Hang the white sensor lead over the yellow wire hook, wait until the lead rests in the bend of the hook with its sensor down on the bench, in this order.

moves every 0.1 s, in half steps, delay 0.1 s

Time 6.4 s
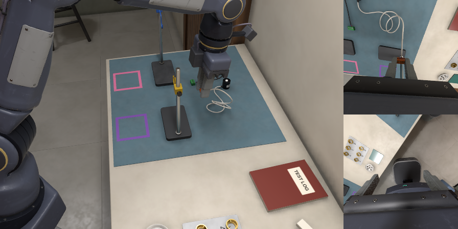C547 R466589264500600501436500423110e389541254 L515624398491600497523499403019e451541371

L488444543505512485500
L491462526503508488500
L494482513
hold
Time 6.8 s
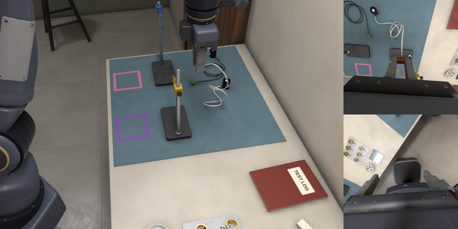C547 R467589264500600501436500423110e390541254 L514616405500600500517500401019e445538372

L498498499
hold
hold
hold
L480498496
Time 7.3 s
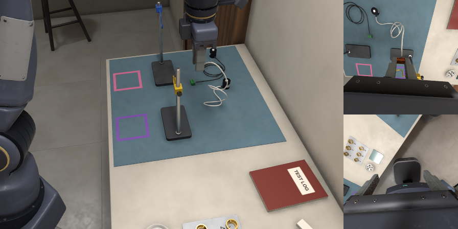C547 R467589264500600501436500423110e389541254 L514616405500600500517500401019e445538372

L461498494
L441498490
L429498487
L425500487
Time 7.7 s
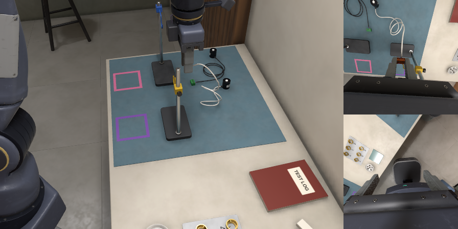C547 R466589264500600501436500423110e389541254 L503616403500600500517500401019e434535371

L431504487
L445520491
L455538493
L457548494
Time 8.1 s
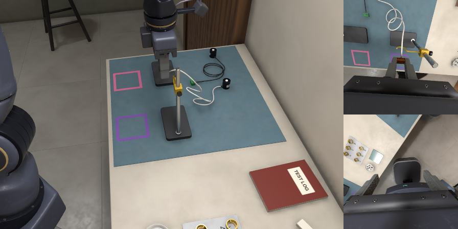C547 R467589264500600501436500423110e390541254 L490622401500600500517500401019e424533371

L455548493
L451552492
L449556491
L458568492
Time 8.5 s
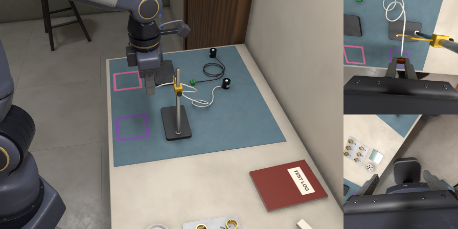C547 R467589264500600501436500423110e390541254 L481633399500600500517500401019e421532370

L473576497
L486584498502500501500
L494584499
L497572501
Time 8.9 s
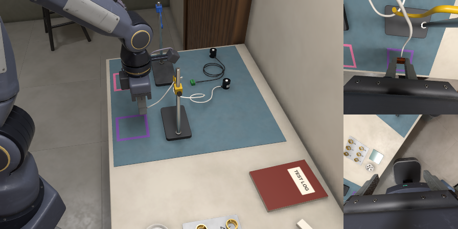C547 R467589264500600501436500423110e390541254 L477650399499600500517501401019e432534371

L497556501
L496536498
L496522498
L497510501
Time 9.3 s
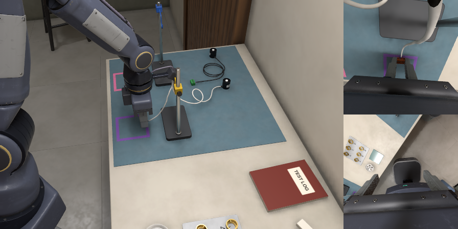C547 R467589264500600501436500423110e389541254 L477660399500600501517501401019e440537372

hold
hold
hold
L498498499500500500536
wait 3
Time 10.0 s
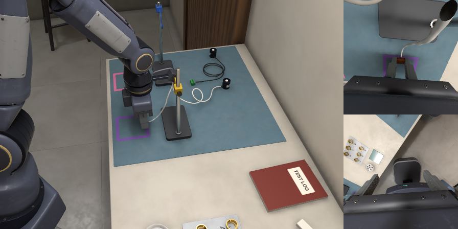C547 R467589264500600501436500423110e390541254 L477660399500600501517501401019e441537372

hold
hold
hold
hold
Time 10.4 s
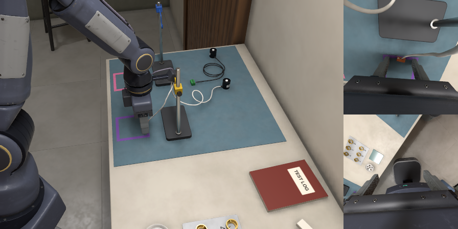C547 R467589264500600501436500423110e390541254 L477660399500600501517501401055e441537372

L496490498
L490472498
L484448497
L479424498
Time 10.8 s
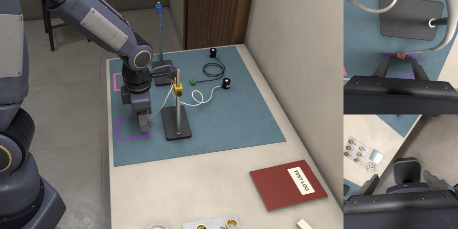C547 R467589264500600501436500423110e390541254 L476654398500600501517501401055e434535371

L481406498
L486400498
L490396498
L494392499e432496486
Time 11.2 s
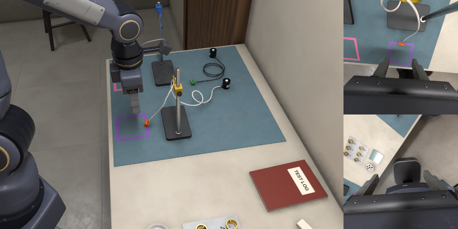C547 R467589264500600501436500423110e390541254 L473633398500600501517501401055e414532369

L496394498
L498394499
L498394499
L498402499
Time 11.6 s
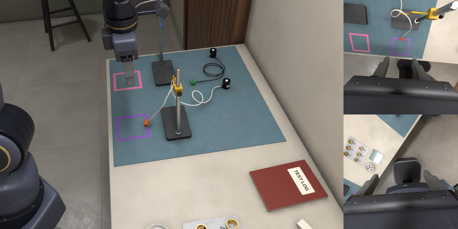C547 R467589264500600501436500423110e390541254 L473611398500600501517501401055e403532367

L498418499
L498444499
L498468499
L498486499
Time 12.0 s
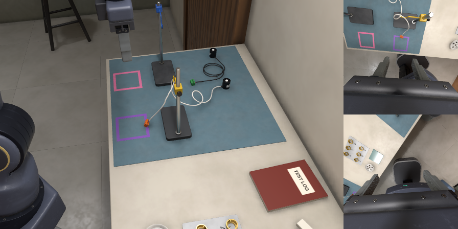C547 R467589264500600501436500423110e390541254 L473598398500600501517501401055e401532367

L498496499
hold
hold
hold
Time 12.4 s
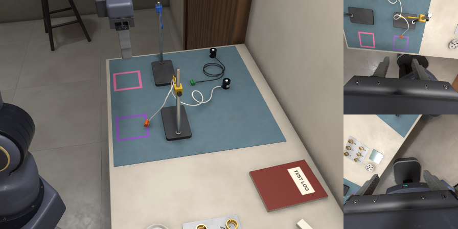C547 R467589264500600501436500423110e390541254 L473597398500600501517501401055e401532367

hold
hold
hold
hold
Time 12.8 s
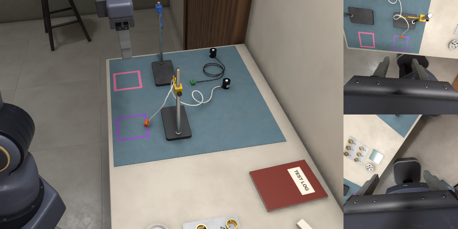C547 R467589264500600501436500423110e390541254 L473598398500600501517501401055e401532367

hold
hold
hold
hold
